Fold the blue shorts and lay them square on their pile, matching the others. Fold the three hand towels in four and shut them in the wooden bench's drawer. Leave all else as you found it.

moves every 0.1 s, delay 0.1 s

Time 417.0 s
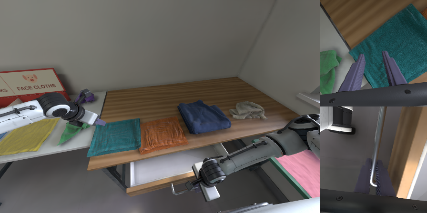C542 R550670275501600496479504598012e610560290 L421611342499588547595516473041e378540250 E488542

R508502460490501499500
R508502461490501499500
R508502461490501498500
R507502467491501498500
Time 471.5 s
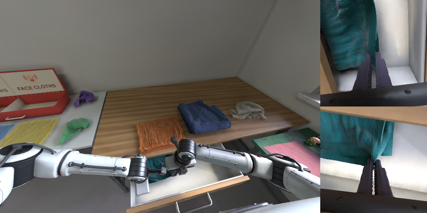C542 R520659294490599498597510520005e599590275 L482659287498599512520513403009e413567273 E488542

R500485504 L500486503
R499485504500499500500 L500486503
R499486504 L499486503
R499486504 L499485503
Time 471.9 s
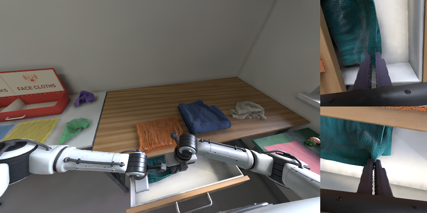C542 R520653296490599498597510521005e599589277 L482653289498599512520513403009e412564274 E488542

R499486504 L499485503
R499486504 L499486504
R499486505 L499486505
R499486505 L499486504
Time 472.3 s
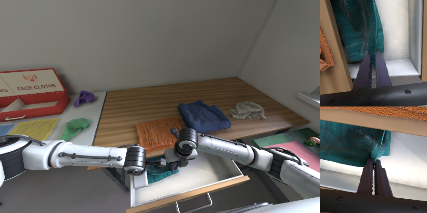C542 R519646297490599498597510521005e598587279 L482646290498599512521513403009e411561275 E488542

R499486505 L499486504
R499486505 L499487504
R499489504 L500489504
R499493502 L500493503
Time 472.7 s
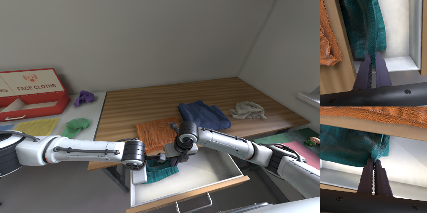C542 R519641299490599498597510521005e597586281 L481641292498599512520513403009e410557276 E488542

R500496501 L500496501
hold
L500500500
hold
R500501501 L500501500
R499502503 L499502502
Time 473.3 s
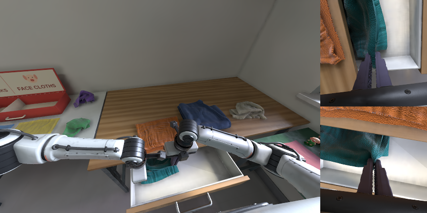C542 R519640300490599498597510521005e597586282 L481640292498599512520513403009e410557276 E488542

R498504505 L498504504
R498505508 L498506507
R498506510 L498507509
R498508510 L498508509
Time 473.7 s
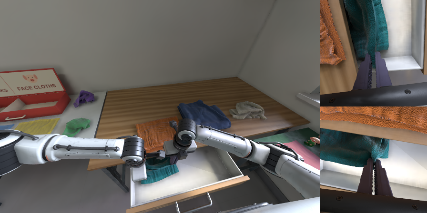C542 R518642303490599498597510521005e596586282 L480642295497599512520512403009e410558276 E488542

R498509509500501501500 L498509508
R499510507 L499510507
R500511505 L499511505
R500512503 L500512503
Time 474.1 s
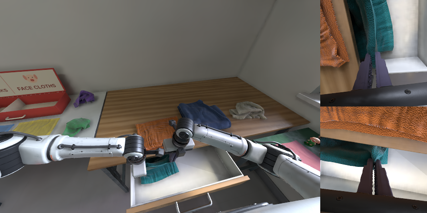C542 R518646306489599498597511520005e595587282 L480646298497599512521513403009e410560275 E488542

R500513502 L500513502
R500513502 L500513501
R500513501 L500513501
R500513500 L500513501
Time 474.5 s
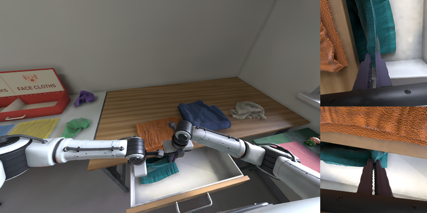C542 R518651307489599498597511520005e595588281 L480651299498599512520513403009e412563275 E488542

R500513500 L500513500
R500513499 L501513498e503504500
R501512497 L501512497
R502512495 L501511496
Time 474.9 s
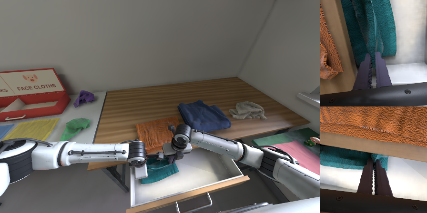C542 R518657307489599498597511520005e594590279 L480657299497599512520513403009e413565274 E488542

R502511494 L502511493
R502511493 L502511493
R502510492 L502510492
R503509492 L502509492
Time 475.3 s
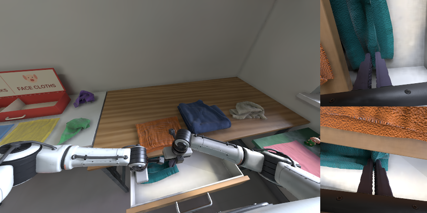C542 R519662304489599498597511520005e595591277 L481662296498599512520513403009e414568273 E488542

R503508492 L503508491
R502506493 L502507492
R501504495 L501505495
R500502498 L501502498
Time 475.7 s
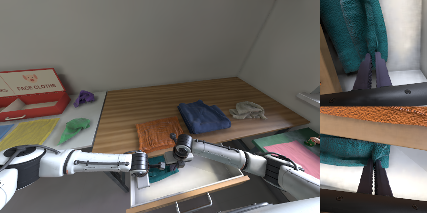C542 R520665301489599498597511520005e597592275 L482665292497599513520513403009e415570273 E488542

L500501499499499500500
hold
hold
hold
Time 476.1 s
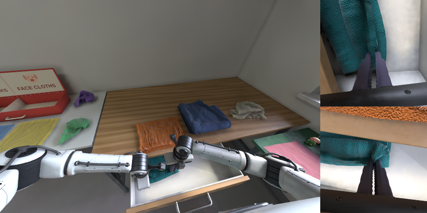C542 R520665300489599498597511520005e597592275 L482665292497599512521512403009e415570273 E488542

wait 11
R501499499 L501499499
R501498497e502497502 L501498497
R501498495500500499500 L502498495500501500500
R501498494 L502498494
R501500494 L502500493
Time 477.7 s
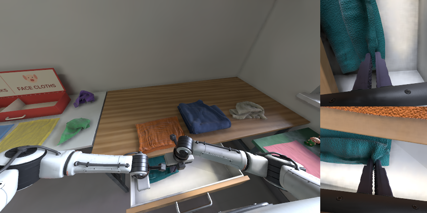C542 R520665299490599498597510521005e597591275 L482665291497599512520512403009e415570273 E488542

R502502494 L501502493
R502502495 L501503494
R501502497 L501502496
hold
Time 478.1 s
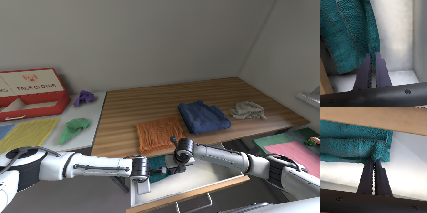C542 R521665297490599498597510520005e598591274 L483665288497599512520512403009e415571272 E488542

hold
hold
R500499498 L500499499
R500498497 L500498498501500500500
R501496495 L500496497
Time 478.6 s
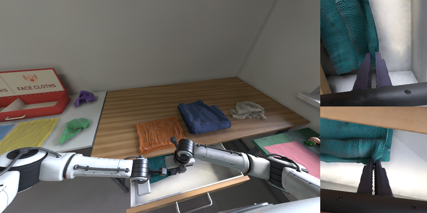C542 R521665296490599498597510521005e598591274 L483665287498599512520512403009e415571272 E488542

R501496494 L500496496
R501498493 L501498496
R501500493500499500500 L502500495
R501501494 L501501495
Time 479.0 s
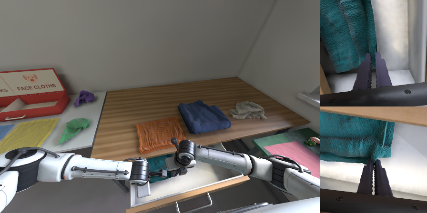C542 R521664293490599498597510521005e599591273 L483664286497599513520513403009e415571272 E488542

R501501496 L501501497
R501500498 L500500498
hold
hold
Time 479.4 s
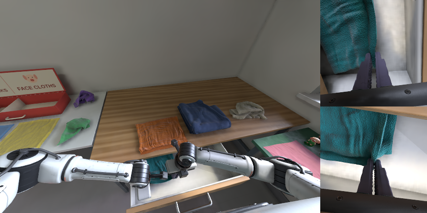C542 R521664292490599498597510522005e600591272 L484664284497599513520513403009e415572272 E488542

hold
R499502502500501501500 L500502503
R499503504 L499504505
R499504505 L499504505
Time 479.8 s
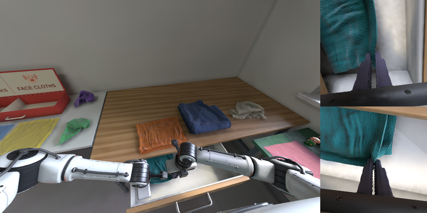C542 R521665293489599498597511521005e600592272 L483665285497599513520513403009e415572272 E488542

R499504505500501500500 L499504504
hold
L500501501
hold
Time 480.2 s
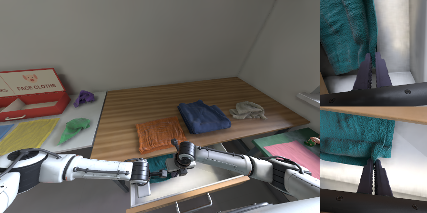C542 R521666294489599498597511520005e599592272 L483666287497599513520513403009e415572272 E488542

hold
R500500500500500500513 L500500500500500499510
L500500500500500499509
hold
hold
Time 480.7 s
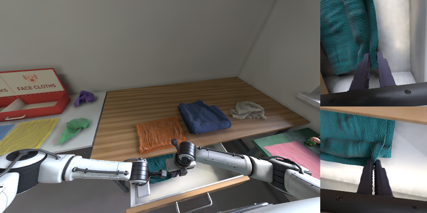C542 R521666294489599498597511520018e599592272 L483666287498599513520513403019e414572271 E488542

hold
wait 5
R500496500 L500496500
R500492500500500500504 L500491500500500500504
R500487501 L500486500e499490505
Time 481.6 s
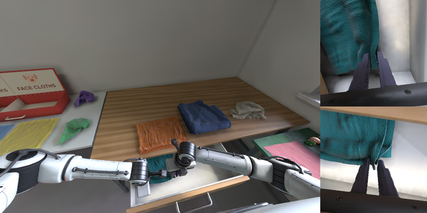C542 R521665294489599498597511520018e600591273 L483665287498599513520513403018e414571271 E488542

R500481501500500500512 L500482500500500501512
R500474500 L500475500
R500469500500500500522 L501468500499500500522
R500464500 L500463500
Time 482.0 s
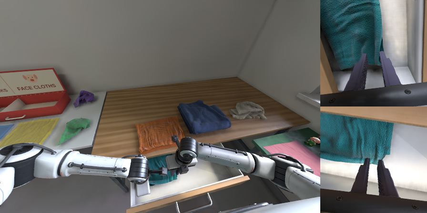C542 R521653294489599498597511520018e600589275 L483653287498599513520513403040e413565274 E488542

R500462500500500500526 L500463500500500500506
R500468499 L500468500
R500476500 L500476500
R500487500 L500487500
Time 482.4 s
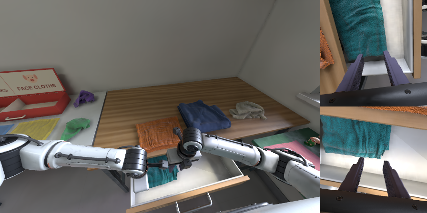C542 R521640294489599499597511520044e600586279 L483640287498599513520513403046e411559276 E488542

hold
hold
L500500500
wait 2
R500497505501496499500 L500499500
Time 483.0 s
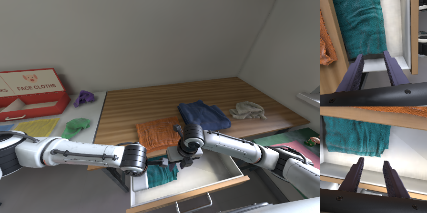C542 R521638294489599498597511520044e600586279 L483638287498599513520513403046e411558276 E488542

R501494510502491498500 L499498501
R501491516504486498500 L498497501
R502489519505483497500 L498496501
R502487521506482497500 L498496501
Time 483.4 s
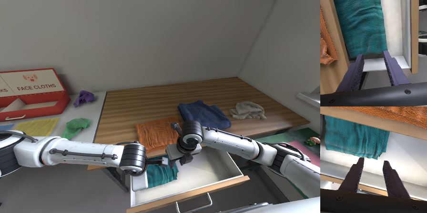C542 R521635299492600501593507536044e598583284 L483637287498599513520513403046e410558276 E488542

R502487521506482497500 L498496501
R503488521505483497500 L498496501
R502488521505483497500 L498496501
R501488521506482497500 L498496501
